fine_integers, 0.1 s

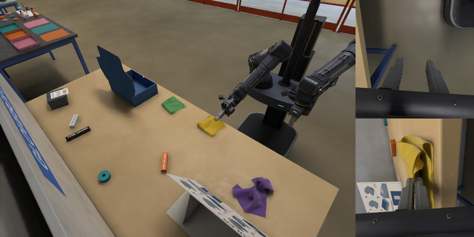R 625 -175 826, 95 -12 -30, -29 4 -95, 2. L 492 184 911, 0 0 -100, -99 11 0, 36. Base. Camera 1386 231 1675, -52 -49 -70, -64 76 -6
62458,-17451,82603,-13500,15340,-11231,218,49189,18419,91130,20966,-23393,19,3584,0,0,0

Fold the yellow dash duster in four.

62285,-17406,82333,-13479,15263,-11319,3,49189,18426,91129,20969,-23396,42,3584,-23,6,0
